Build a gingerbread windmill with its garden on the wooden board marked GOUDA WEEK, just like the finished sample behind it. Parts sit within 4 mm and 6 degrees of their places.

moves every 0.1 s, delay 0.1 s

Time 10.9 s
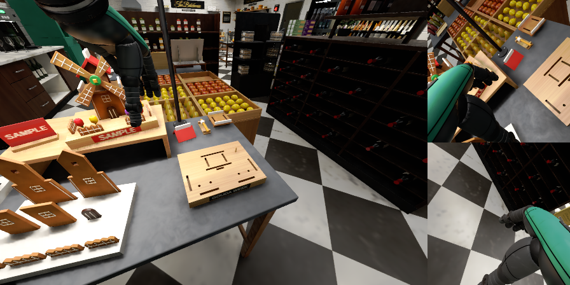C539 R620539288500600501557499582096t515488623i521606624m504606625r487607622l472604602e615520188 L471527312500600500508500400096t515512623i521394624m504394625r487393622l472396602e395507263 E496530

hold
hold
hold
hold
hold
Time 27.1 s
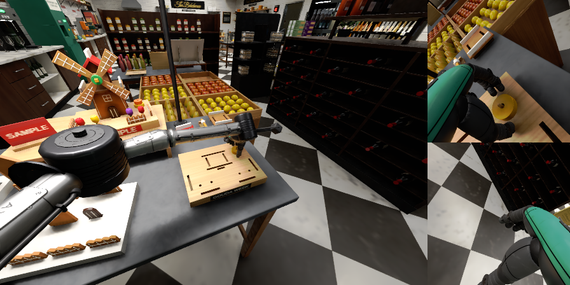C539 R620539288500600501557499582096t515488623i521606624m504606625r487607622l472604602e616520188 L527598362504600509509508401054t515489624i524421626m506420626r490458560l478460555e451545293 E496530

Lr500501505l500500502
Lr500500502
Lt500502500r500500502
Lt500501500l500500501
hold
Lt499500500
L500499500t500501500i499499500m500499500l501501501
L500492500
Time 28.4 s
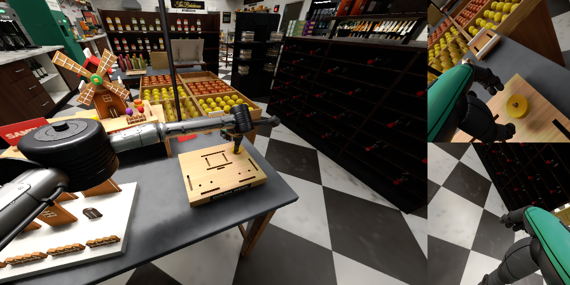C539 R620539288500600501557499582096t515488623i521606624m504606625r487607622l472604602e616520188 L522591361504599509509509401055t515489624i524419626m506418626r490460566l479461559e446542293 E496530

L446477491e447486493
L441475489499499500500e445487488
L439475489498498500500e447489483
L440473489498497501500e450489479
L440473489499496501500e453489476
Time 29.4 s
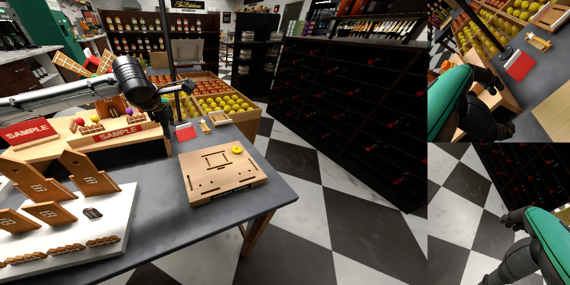C539 R620539288500600501557499582096t515488623i521606624m504606625r487607622l472604602e616520188 L465566350503600508517508402054t515488624i524419626m506418626r490460566l479461559e397531274 E496530

L438477488498495500500
L438479487498495500500
L437482487499494500500e478498464
L437484487499494501500e481497464
L437488487498494501500
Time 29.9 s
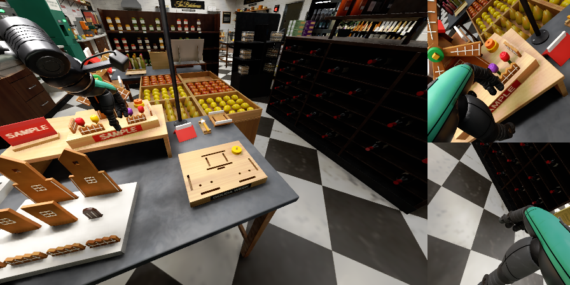C539 R620538288500600501557499582096t515488623i521606624m504606625r487607622l472604602e616520188 L429554343502600506528506404054t515488624i524419626m506418626r490460566l479461559e383530255 E496530

L436490487498495500500
L435493487499495500500
L435494486499495500500
L436496486499494501500
L436497486499494501500
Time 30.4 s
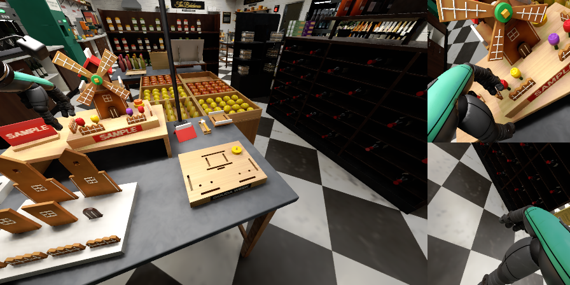C539 R620539288500600501557499582096t515488623i521606624m504606625r487607622l472604602e616520188 L399550336502600504535504407054t515488624i524419626m506418626r490460566l479461559e376532237 E496530

L436498487499495500500
L435499487499495500500
L435500486499495501500
L435500486499496501500
L435500487499496500500
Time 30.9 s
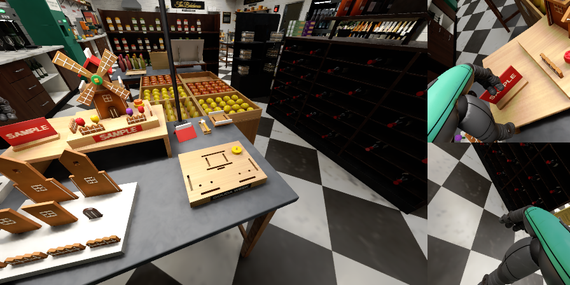C539 R620539288500600501557499582096t515488623i521606624m504606625r487607622l472604602e616520188 L361549328501600502545502411054t515488624i524419626m506418626r490460566l479461559e374533227 E496530

L435501487499496500500
L436505487500496501500
L439510488500497501500
L446521490
L455533493
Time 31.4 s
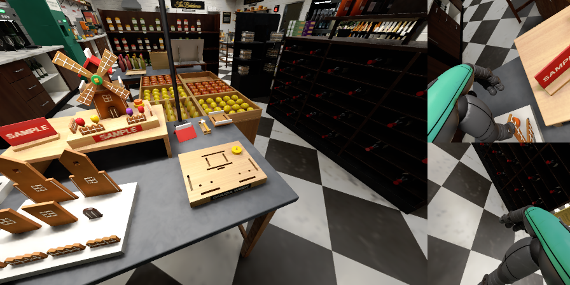C539 R620539288500600501557499582096t515488623i521606624m504606625r487607622l472604602e616520188 L328552322502600502550500413054t515488624i524419626m506418626r490460566l479461559e374533229 E496530

L465546495e499504501
L474555496e499505499
L483557497
L490555499
L496547500
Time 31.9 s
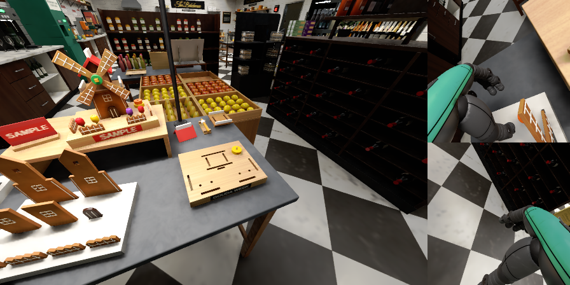C539 R620538288501600501557499582096t515488623i521606624m504606625r487607622l472604602e616520188 L313578319501600501550500413054t515488624i524419626m506418626r490460566l479461559e374536231 E496530

L499538500
L500528501
L500520501
L500511500500500501500
hold
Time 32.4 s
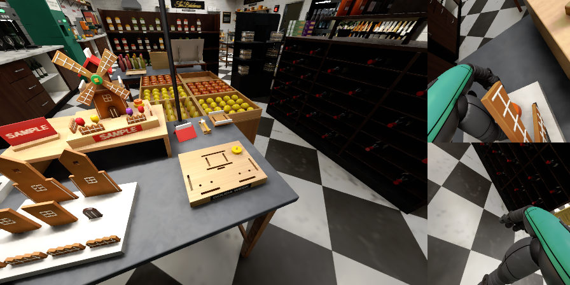C539 R620538288500600501557499582096t515488623i521606624m504606625r487607622l472604602e616520188 L312594320501600501550501413054t515488624i524419626m506418626r490460566l479461559e374539232 E496530

hold
hold
L500507500501500499500t500497500i500503500m500504500
L500515499t500495500i500505500m500505500
L500518499i500505500m500506500
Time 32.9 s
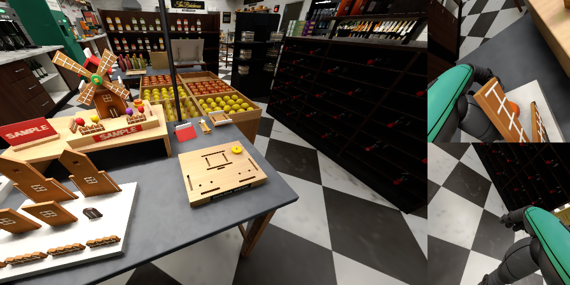C539 R620539288500600501557499582096t515488623i521606624m504606625r487607622l472604602e616520188 L312596320501600502550501413051t515487624i524421626m506421626r490460566l479461559e374540231 E496530

L500515499t500496500i500506500m500506500
L500509500t500496500i500506500m500506500
Lt500496500i500506500m500506500
Lt500496500i500506500m500506500
Lt500495500i500506500m500506500
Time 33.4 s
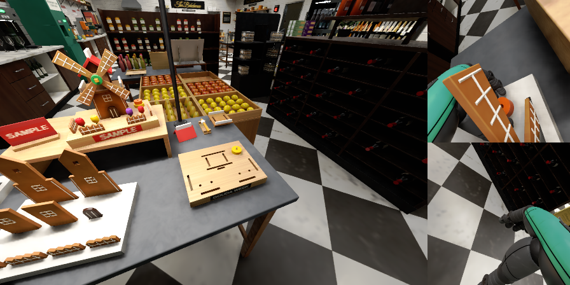C539 R620539288500600501557499582096t515488623i521606624m504606625r487607622l472604602e616520188 L312601319501600502550502413036t515481625i524430626m506430626r490460566l479461559e374541232 E496530

Lt500495500i500506500m500506500
Lt500495500i500506500m500506500
Lt500494500i500506500m500506500
Lt500496499i499502499m500501499
Lt500492498i499503498m500502498r500500499l500500499
